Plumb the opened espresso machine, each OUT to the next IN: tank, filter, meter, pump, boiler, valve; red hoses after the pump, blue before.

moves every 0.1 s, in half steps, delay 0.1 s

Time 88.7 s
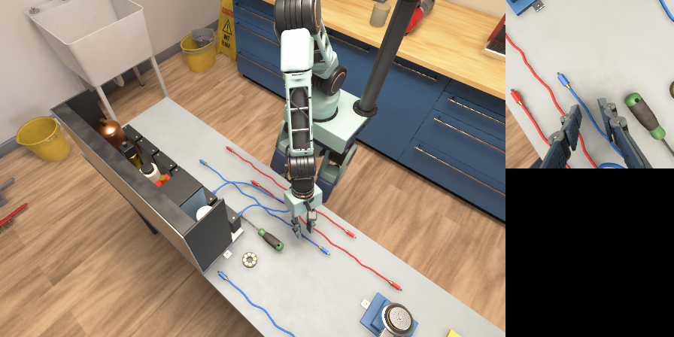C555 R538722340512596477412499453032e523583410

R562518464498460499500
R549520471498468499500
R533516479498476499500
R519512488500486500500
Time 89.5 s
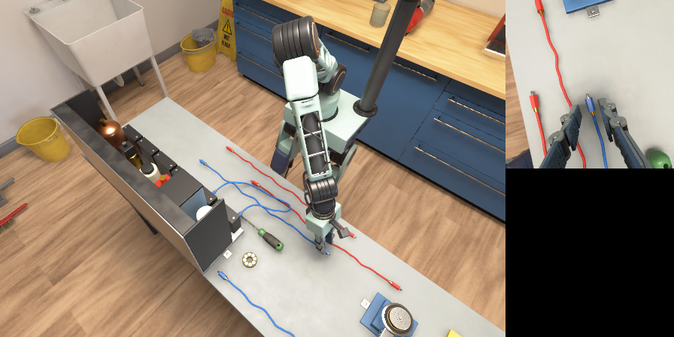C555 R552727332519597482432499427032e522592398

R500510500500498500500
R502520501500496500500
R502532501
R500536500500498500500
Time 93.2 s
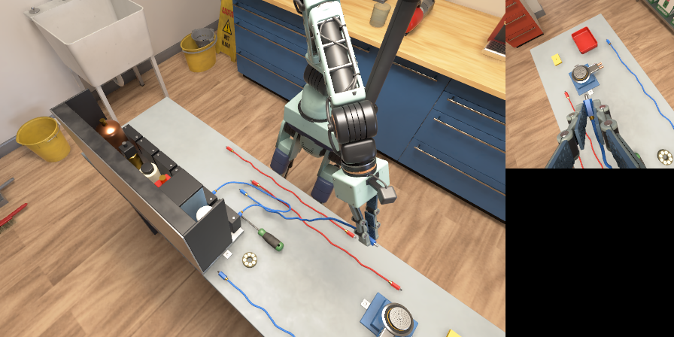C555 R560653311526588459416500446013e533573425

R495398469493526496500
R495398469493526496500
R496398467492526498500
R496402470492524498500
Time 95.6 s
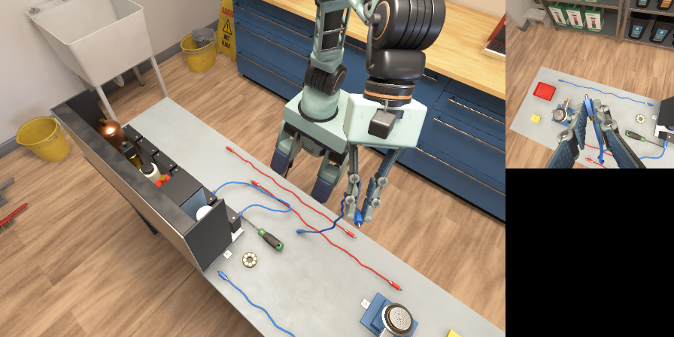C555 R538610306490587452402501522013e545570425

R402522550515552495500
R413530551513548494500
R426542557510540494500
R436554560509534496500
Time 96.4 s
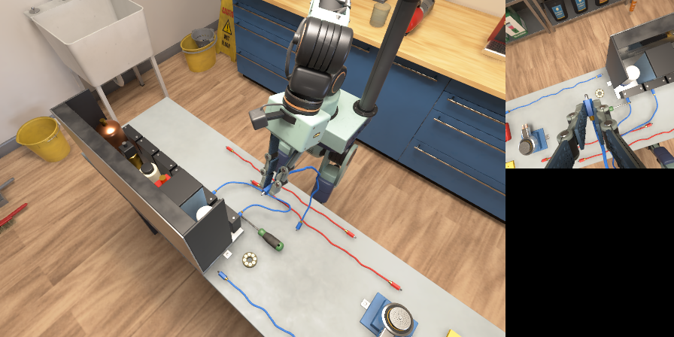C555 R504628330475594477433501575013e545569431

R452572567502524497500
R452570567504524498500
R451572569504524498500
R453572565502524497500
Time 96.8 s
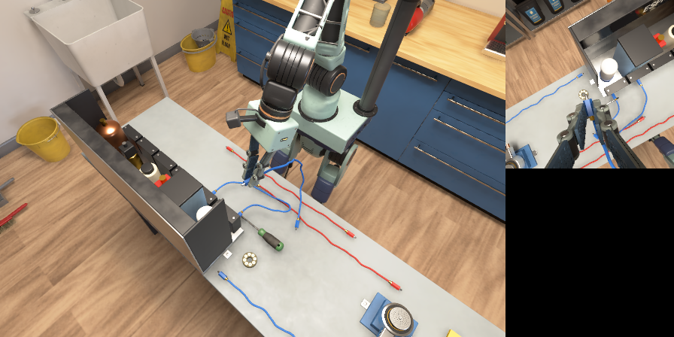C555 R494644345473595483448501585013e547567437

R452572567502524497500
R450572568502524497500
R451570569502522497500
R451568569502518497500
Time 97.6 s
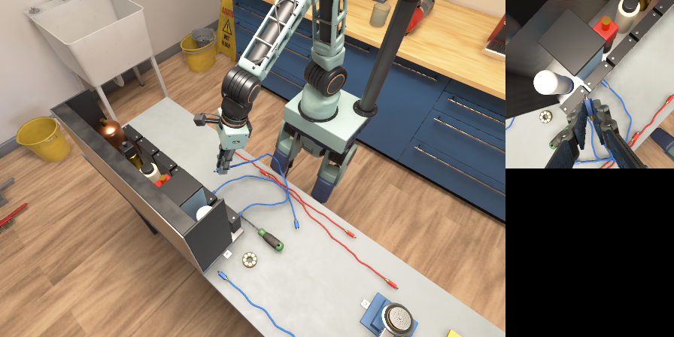C555 R472674375475597492474501596013e542568439

R443556576
R443558576500498500500
R444554574500496500500
R443554576
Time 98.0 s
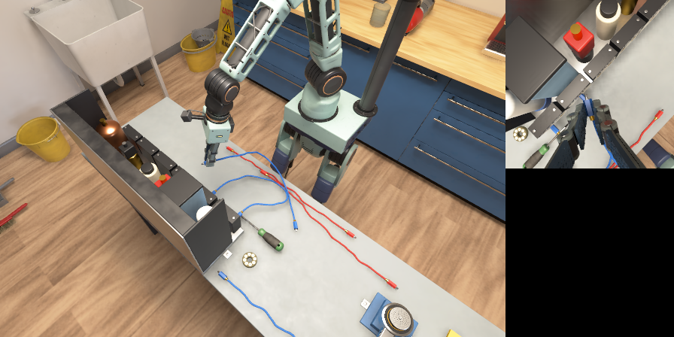C555 R459687391475597493473501596013e534569440

R444554574501498503500
R447556573501496503500
R450558575500490500500
R455560578500482500500
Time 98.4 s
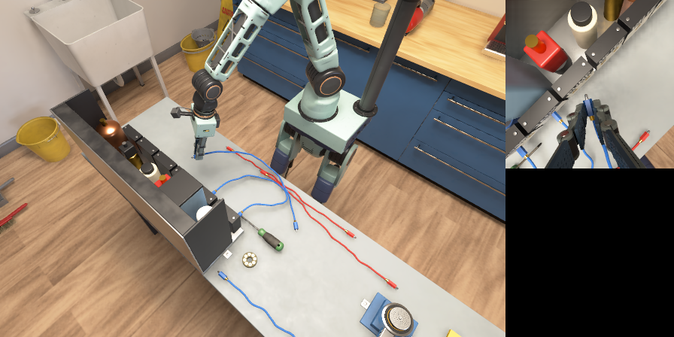C555 R447699407475596492470500596013e523573443

R463564573500470500500
R472566565500460500500
R472562544500454500500
R469552517502456501500
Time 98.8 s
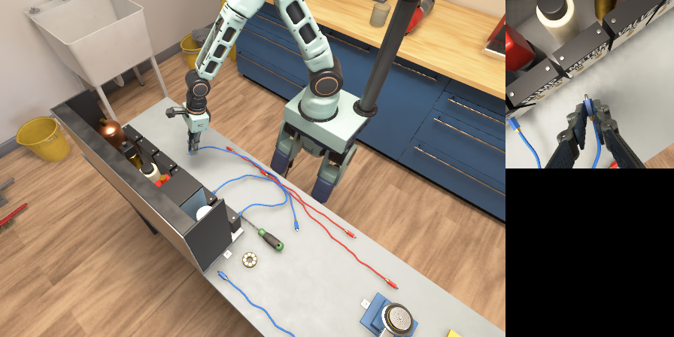C555 R438713423478597487451500587013e509580453

R468544491503464499500
R467532474503472499500
R470518471500484500500
R475510474499492502500e478520499
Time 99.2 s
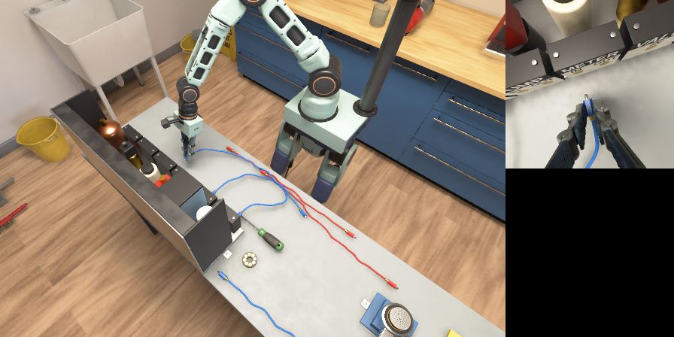C555 R431723423483597483429500570013e497590460

R485504482e486512497
R492502491e493506496
R496500495e497504498
hold
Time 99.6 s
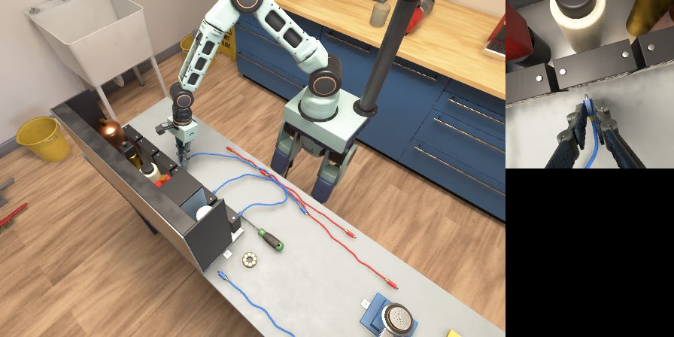C555 R427724419483597482427500568013e493593459

hold
hold
R498500496
R493500492500502500500
R493500489
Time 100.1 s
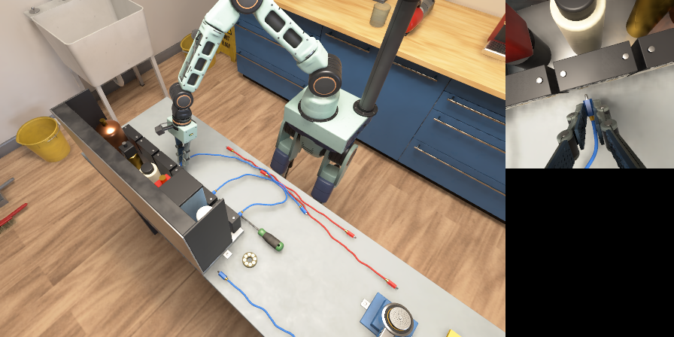C555 R427724419483597482427500568013e493593459

R491500488
R488500489498500503500
R486498488
R484496484497500505500
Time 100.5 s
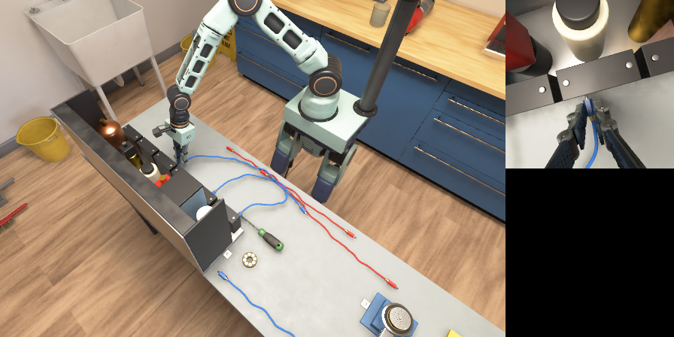C555 R425724416482597482427500569013e492594457

R480494479494500506500
R475494474493500508500
R470494469
R466492467494500510500
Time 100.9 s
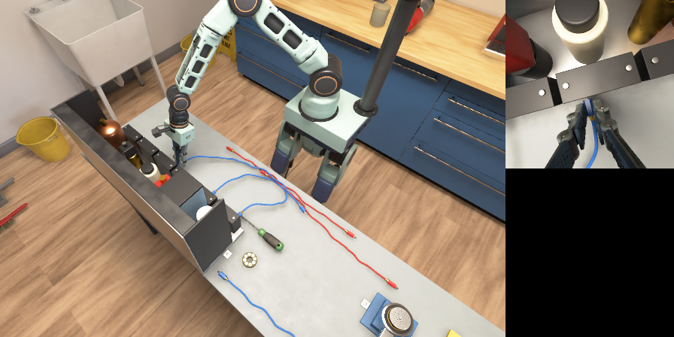C555 R425724416482597481427500569013e492595457

R464492466
hold
R470492471
R478494478493500508500
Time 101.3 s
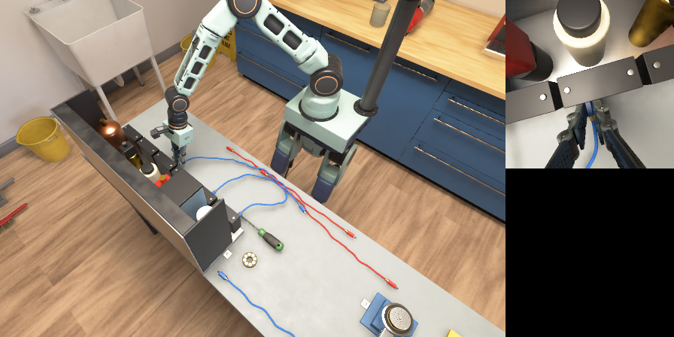C555 R424724415482597482427500569013e491595456

R488496489497500505500
R496498495499500502500
R503500502501500498500
R505500503
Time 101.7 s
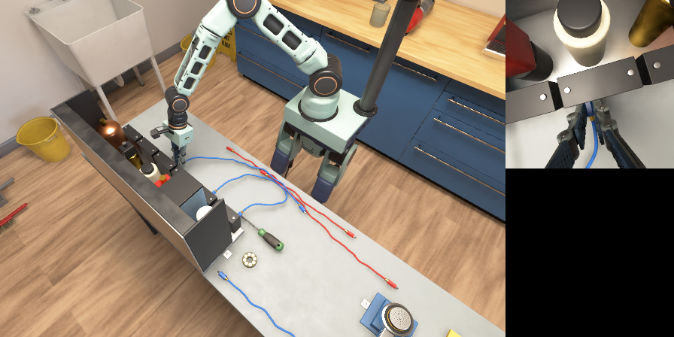C555 R424724415482597482427500569013e491594456

R505500503
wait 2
R503500502
R500500500500500500514
hold
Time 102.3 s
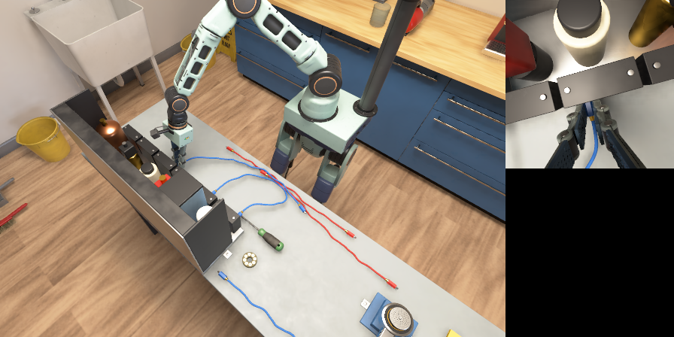C555 R424724415482597482427500569013e491594456

hold
hold
hold
hold
hold
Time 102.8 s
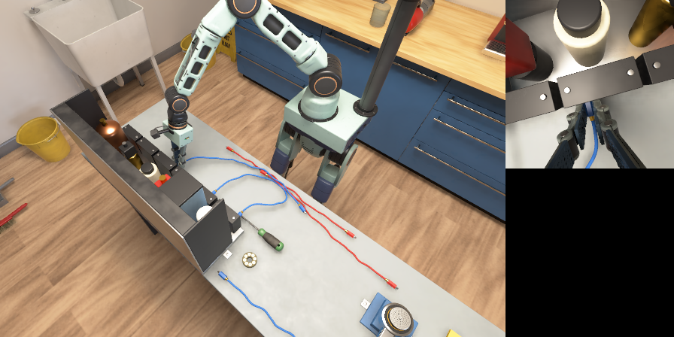C555 R424724415482597482427500569016e491594456

hold
R500498500500500500504
R503492502
R508484507
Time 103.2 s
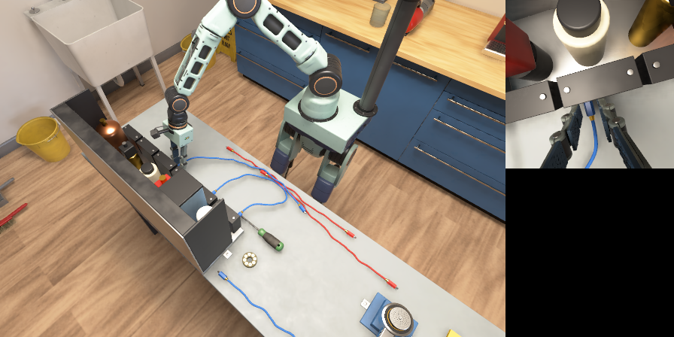C555 R424724415482597482427500569032e491594456

R514468515500496500500
R524452523500490500500
R540448523500482500500
R553452516500476500500
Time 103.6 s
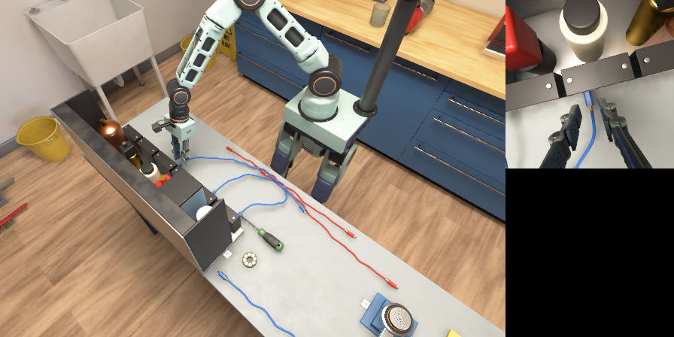C555 R427718418483597481425499566032e497590459

R569464500500472500500
R580478481498472499500
R586492466499470497500
R591498458501468498500
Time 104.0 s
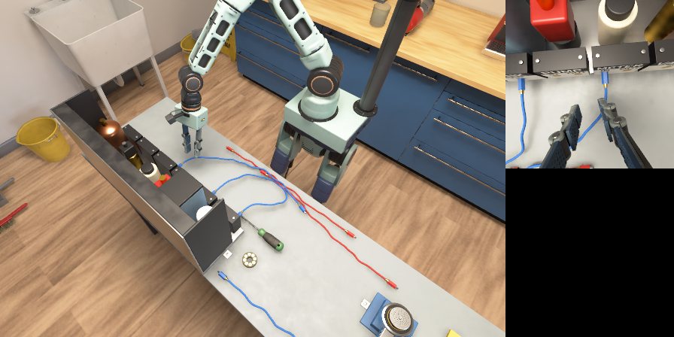C555 R441709418486597478414499551032e507582464

R593502454501470498500
R594500453498470499500
R593500454498470499500
R591500458498470499500
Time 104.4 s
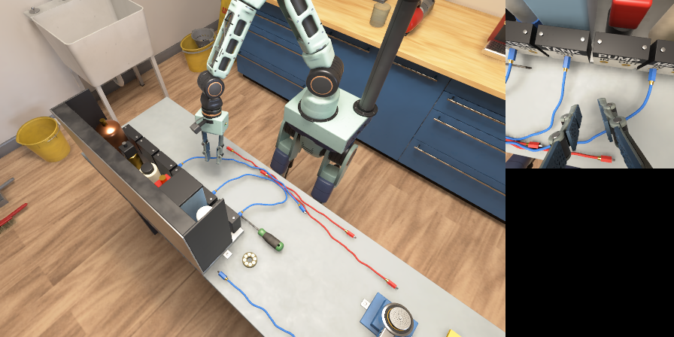C555 R461709409491597476404499529032e515577462

R593502454499468497500e519490495
R594500453499468497500e517492491
R593500454499470497500e517490487
R595500455500470500500e516490484
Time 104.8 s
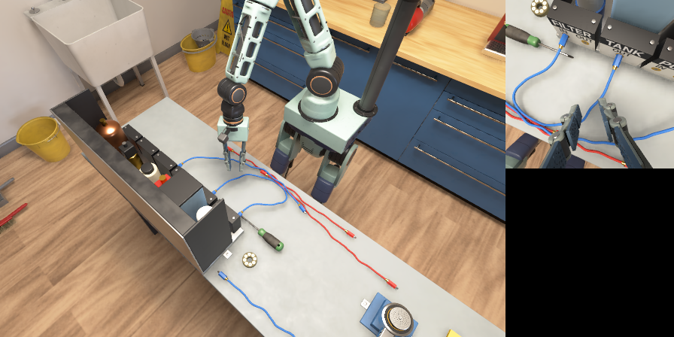C555 R481709399497597475400499507032e520574459

R593504454500470500500e511494481
R590508455498470499500e502498476
R589516457499468497500e493502468
R589524457499468497500
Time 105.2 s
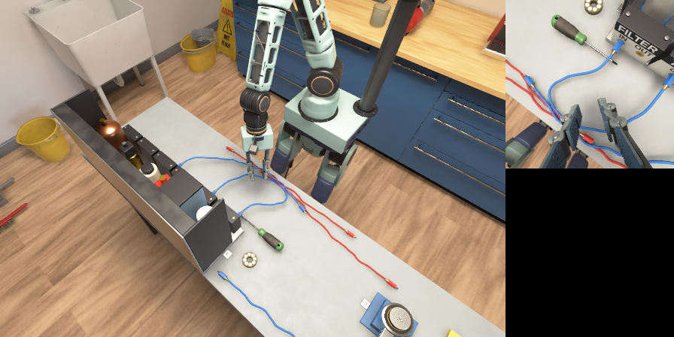C555 R504711388503597475402498481032e523572452

R587532457499470497500
R586538459498470499500
R582542462498472499500
R575540465498472499500
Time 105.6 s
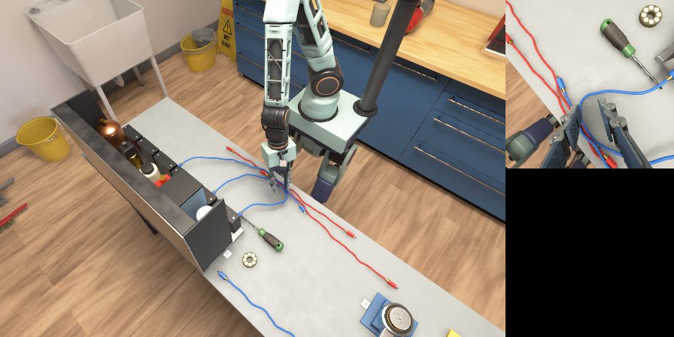C555 R521717380509597476408499461032e520574442

R564536470500476500500
R552532474500480500500
R536522481500486500500
R522514490498492499500
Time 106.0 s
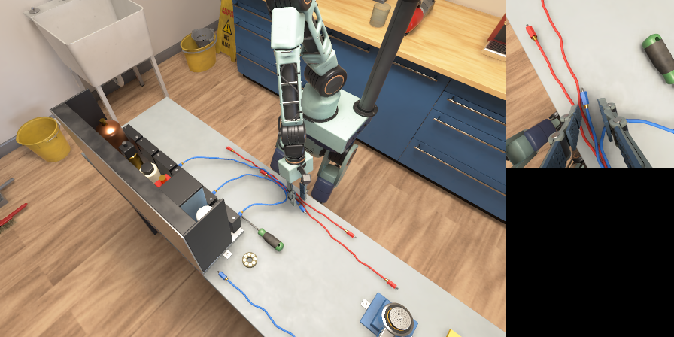C555 R537726372514597478417499444032e520579423

R508506498
hold
R500500500
hold
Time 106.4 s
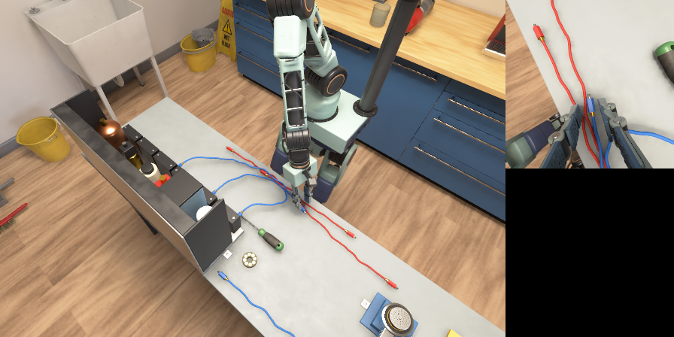C555 R538727371515596478418499443032e520579421

R501500498500500500494
R500502488
R500508477500504500500
R501514462501506498500
R503520451500508500500
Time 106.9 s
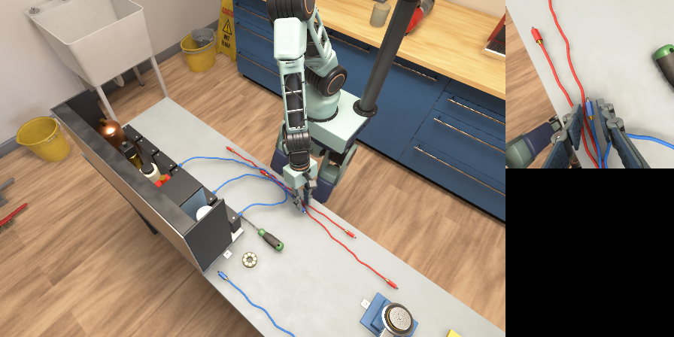C555 R538728369514596478418499443026e520580419

R502526457500506500500
R503530471500504500500
R500524488
R500516496499502502500
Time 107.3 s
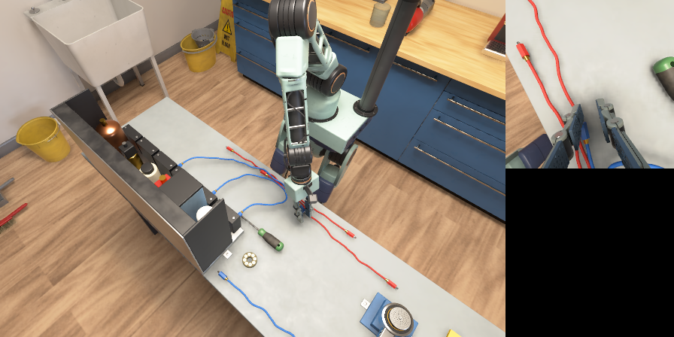C555 R539733360514596478415500447026e520585409

R505508503
R509502508
R515498511
R519498511
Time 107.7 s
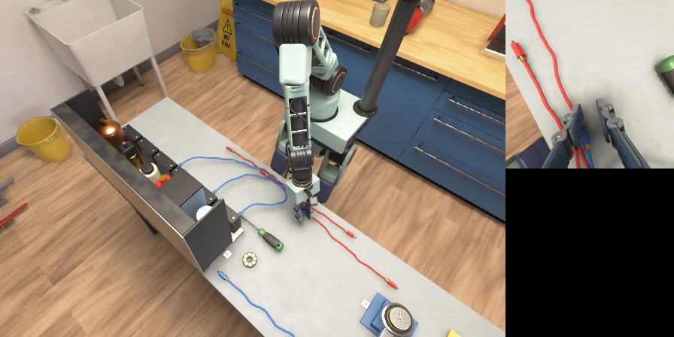C555 R540736360513596477415499448026e522586406

R519500511
R513502510
R503500511
R495500513
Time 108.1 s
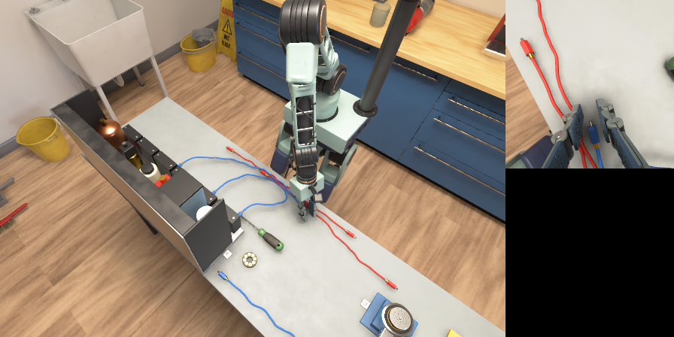C555 R544735363513596477415499448025e526585405

R489502519
R484502523
R481500526
R481500528
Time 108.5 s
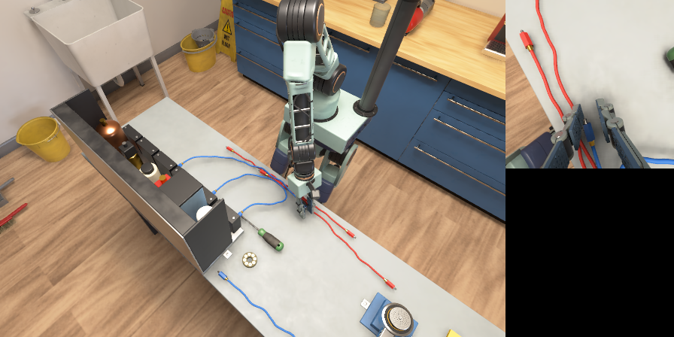C555 R541736366513596477415499448026e524584407

R485500522
R489500515
R493502508
hold
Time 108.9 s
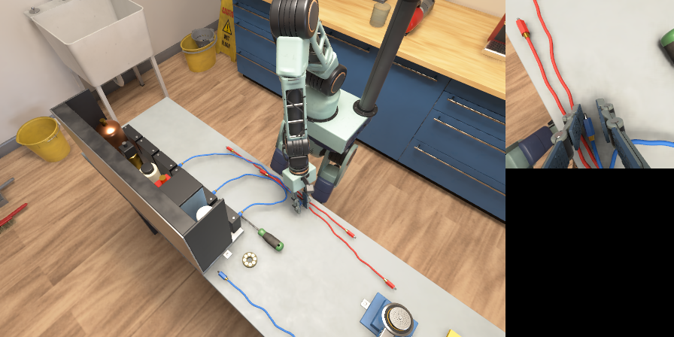C555 R538736371513596477415499448026e521584411

R500502500
R501500498500500500474
R500500500
hold
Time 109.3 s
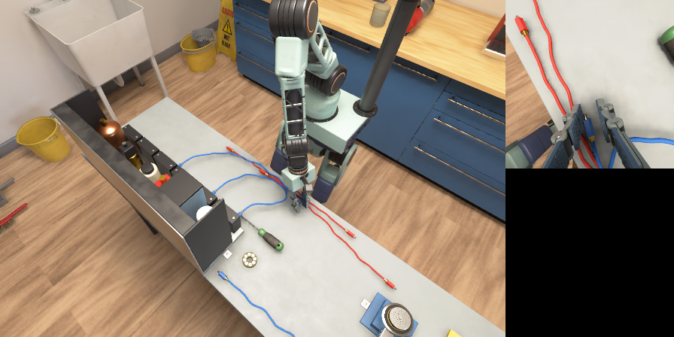C555 R538736372513596477415499448026e521584410

hold
hold
hold
hold
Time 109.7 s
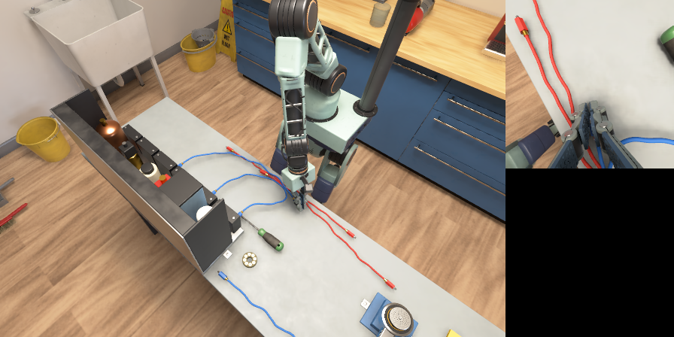C555 R538736372513596477415499448004e521584410

hold
hold
hold
R500500500500500500521
R498498499
